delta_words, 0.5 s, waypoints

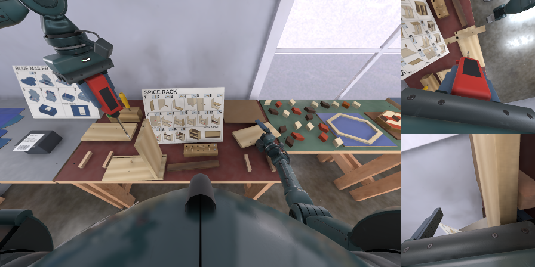R 304 553 517, -34 0 94, 0 100 0, 110. L -272 221 327, 0 100 -1, -49 -1 -87, 42. Base. Head 0 49. Camera 1403, 0 75 66, 100 0 0

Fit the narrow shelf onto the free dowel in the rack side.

R right 0 tipaway 0 close 58 L up 2 close 10 B500500500 E500500
